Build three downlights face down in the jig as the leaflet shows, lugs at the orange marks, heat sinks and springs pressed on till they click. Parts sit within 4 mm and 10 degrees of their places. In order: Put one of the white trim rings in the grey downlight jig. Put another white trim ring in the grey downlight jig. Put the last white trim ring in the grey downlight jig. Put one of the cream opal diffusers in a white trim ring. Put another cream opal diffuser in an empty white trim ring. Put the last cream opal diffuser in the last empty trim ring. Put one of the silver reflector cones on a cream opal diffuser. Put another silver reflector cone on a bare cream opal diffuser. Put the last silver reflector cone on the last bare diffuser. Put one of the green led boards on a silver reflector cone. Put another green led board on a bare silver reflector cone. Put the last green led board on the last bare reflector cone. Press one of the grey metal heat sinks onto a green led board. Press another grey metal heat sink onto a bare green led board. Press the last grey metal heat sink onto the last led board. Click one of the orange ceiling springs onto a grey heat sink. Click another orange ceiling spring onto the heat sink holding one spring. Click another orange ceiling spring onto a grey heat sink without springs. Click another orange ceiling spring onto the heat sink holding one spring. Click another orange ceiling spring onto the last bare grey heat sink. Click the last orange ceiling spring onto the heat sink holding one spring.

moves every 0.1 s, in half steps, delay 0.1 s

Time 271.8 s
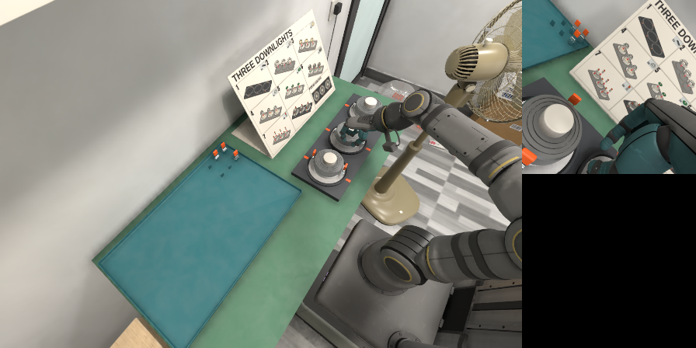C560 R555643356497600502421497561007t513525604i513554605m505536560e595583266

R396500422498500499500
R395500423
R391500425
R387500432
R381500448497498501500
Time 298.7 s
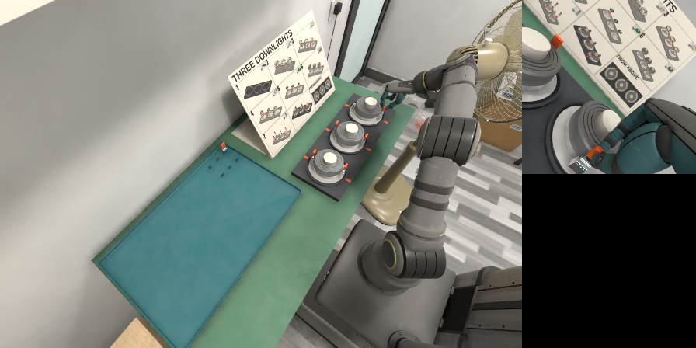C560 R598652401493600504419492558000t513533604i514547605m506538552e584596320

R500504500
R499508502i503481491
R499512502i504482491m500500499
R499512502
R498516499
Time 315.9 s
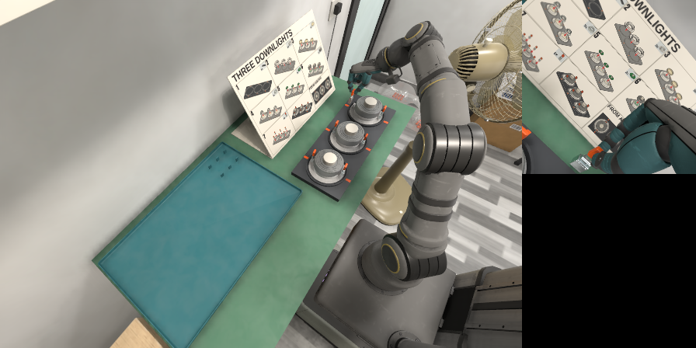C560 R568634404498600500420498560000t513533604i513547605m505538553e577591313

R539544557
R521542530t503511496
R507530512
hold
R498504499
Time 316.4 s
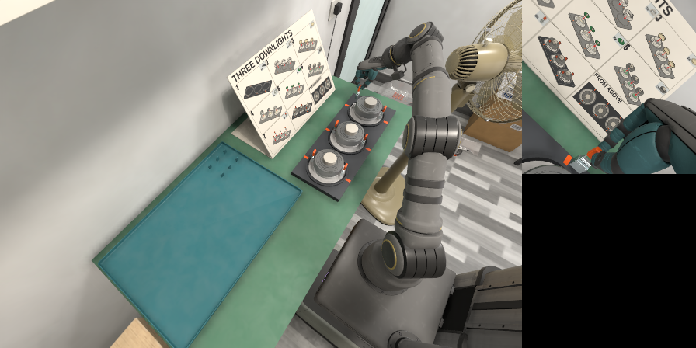C560 R577643416498600501420498560000t513533604i513547605m505538553e582601326

hold
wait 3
R497500501
hold
R496500499
hold
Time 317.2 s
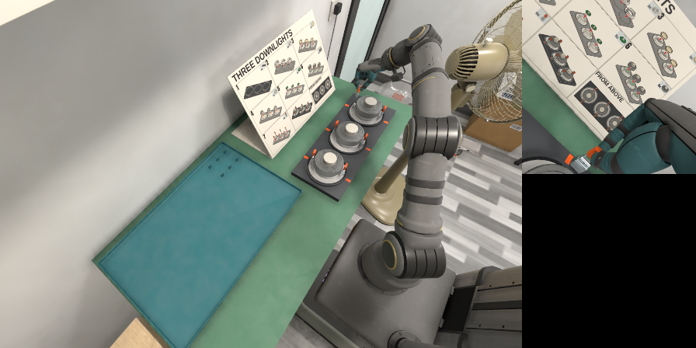C560 R576643416498600501420498560000t514533604i513547605m505538553e581601326

hold
hold
R500500500
R502504501502494501500
R502508501501486503500
R502512501501486503500t501511496
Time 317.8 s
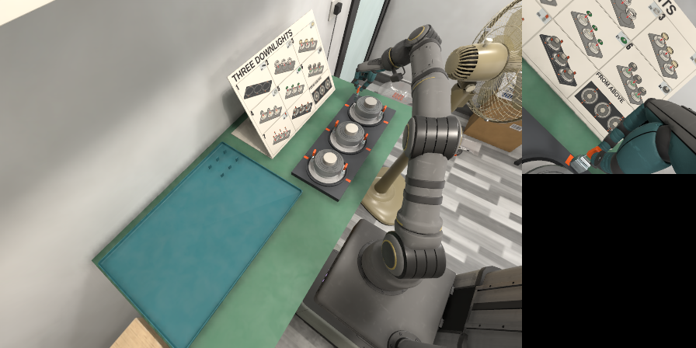C560 R576644416498600501419497559000t514533604i513547605m505538553e581601326

R502512501
R500514500
R500512500
R497512501
R497512501
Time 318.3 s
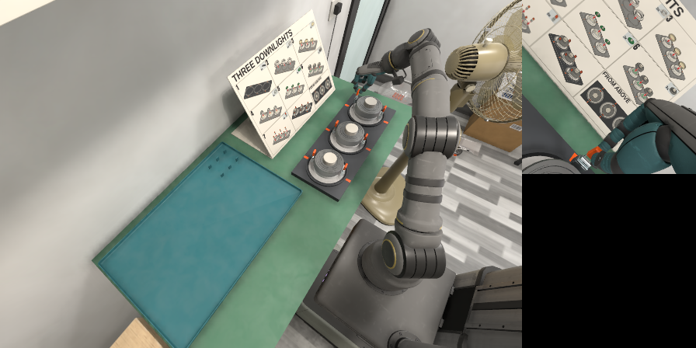C560 R577647416497600501417496555000t513533604i513547605m505538553e583602327

R498514499
R500512500
R500510500
R500508500
R500506500
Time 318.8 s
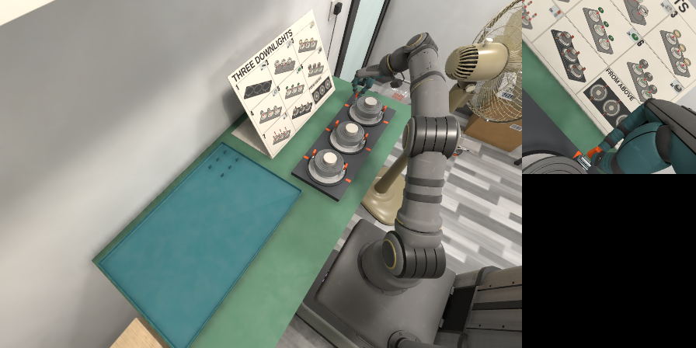C560 R577649416497600501417496555000t513533604i513547605m505538553e582602328

R498506499
R498506499
R497508501
R499510502
R499512502
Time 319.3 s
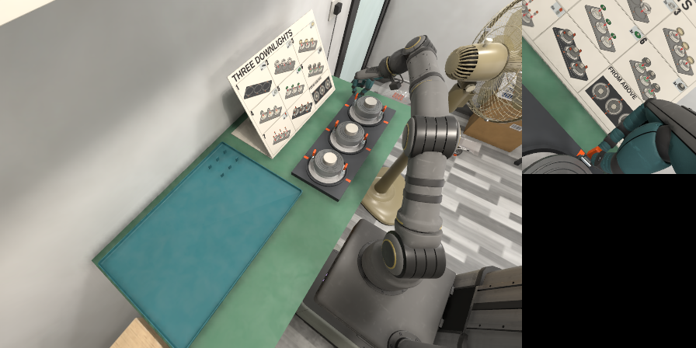C560 R577651416497600501417496555000t513533604i513547605m505538553e582602327

R500508500
hold
hold
Rt501513495i502487495
Rt502519492i504481492
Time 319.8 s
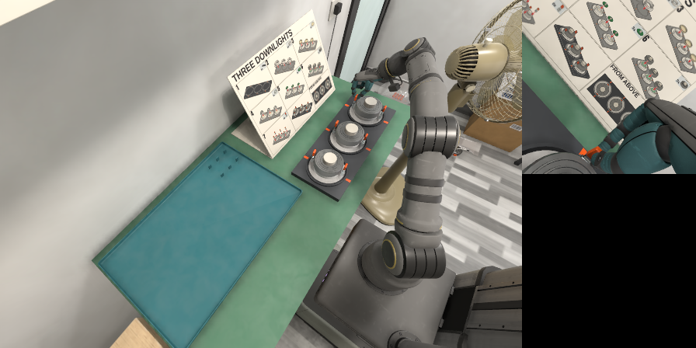C560 R577652416497600501417496555000t513533604i513547605m505538553e582603328

Rt502521491i504479490
R500504500
R500508500
R498512499
R498514499
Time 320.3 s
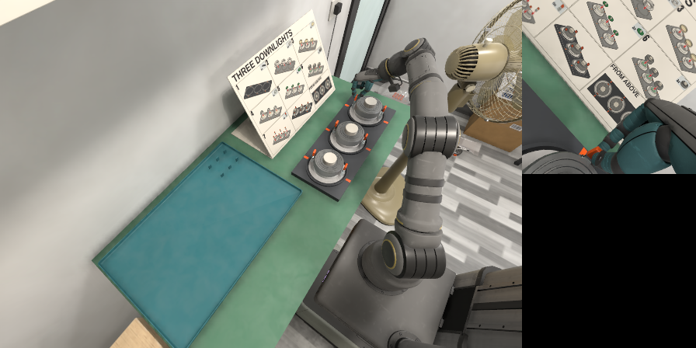C560 R577653416497600502417496555000t513534604i514546605m505538553e582602328

R497518501
R499520502
R499522502
R501522503
R499500502
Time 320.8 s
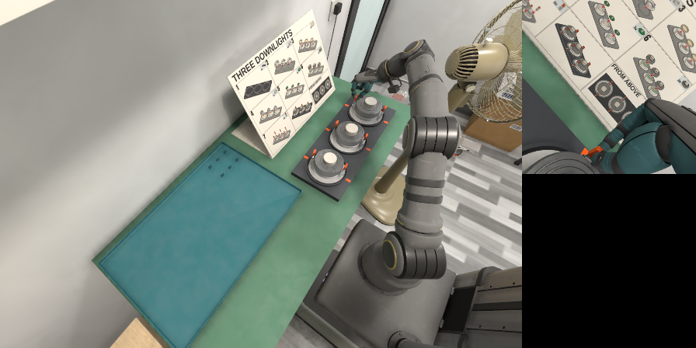C560 R577653415496600502417496555000t513534604i514546605m505538553e582602327

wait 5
R499502502t501515494i502486494
R499500502t500505499i500496499
R499498502t500499500i500501500
R499496502t500499500i500501500
R500490500t500498500i500502500
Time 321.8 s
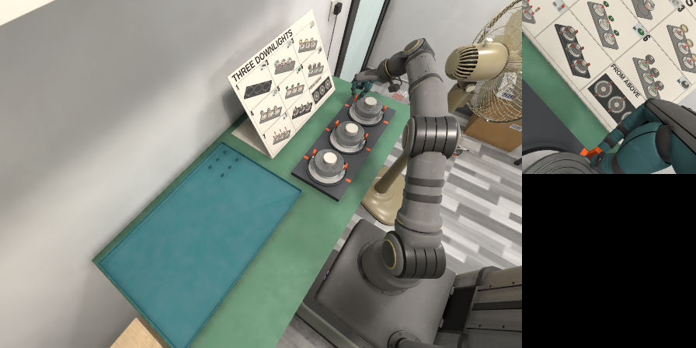C560 R577653416497600501417496555000t513532605i513547606m505538553e582602328

R500480500i500502500
R500466500t500494499i500506499m500500502
R500452500t500488500i499512500m500498503
R507432493498500499500t500484500i499516500m500499506
R519414486t500487500m500500504
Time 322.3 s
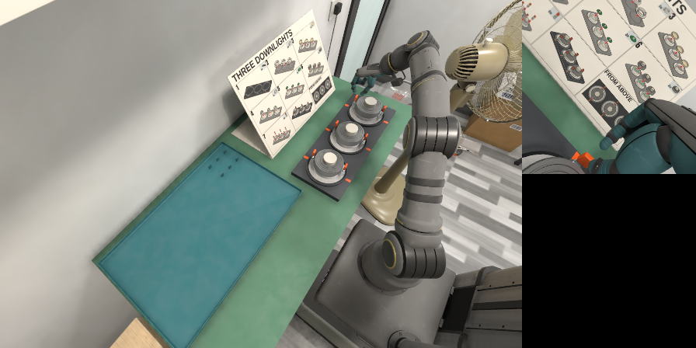C560 R577648416497600501417497555006t513526604i513553605m505537554e583602327

R543412468498500496500m500500505
R564422454m500500504
R577442445498498496500
R573460448m500500502
R555478460499500497500
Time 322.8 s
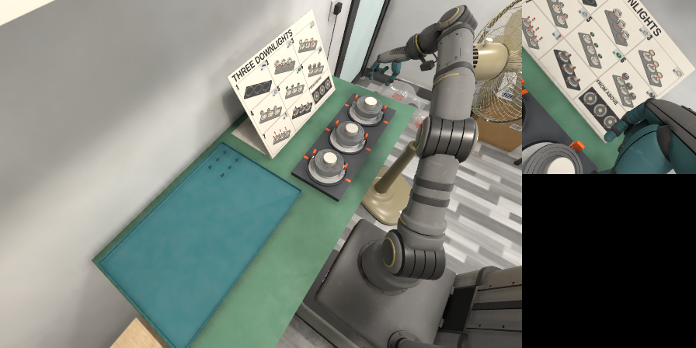C560 R588630407499600500416499555025t512514604i512565605m505536562e586599324

R538486472
R520494484498500499500
hold
hold
R497500501
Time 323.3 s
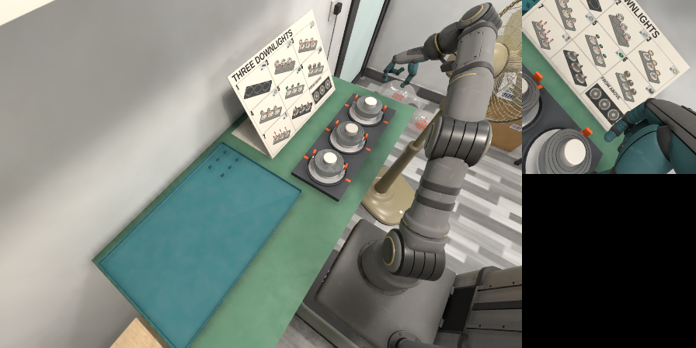C560 R595628402500600500416500555025t512513604i512566605m505536562e589596320

hold
hold
hold
hold
hold
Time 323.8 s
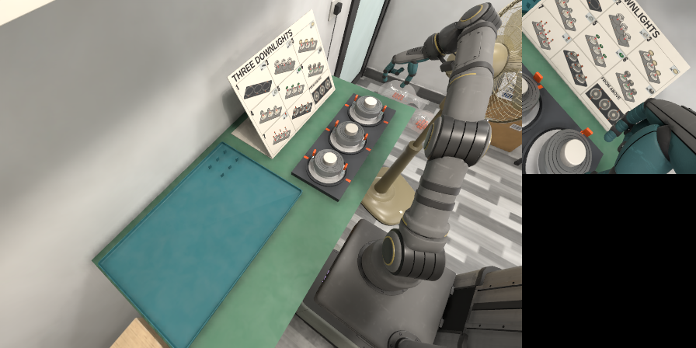C560 R595628402500600500416500555025t512513604i512566605m505536562e589596320

hold
hold
hold
hold
hold
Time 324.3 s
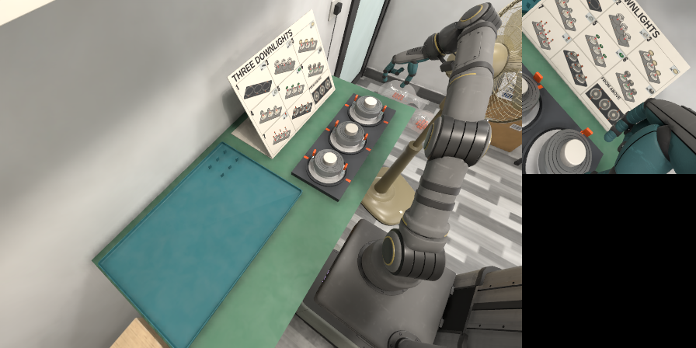C560 R595628402500600500416500555025t512513604i512566605m505536562e589596320

done
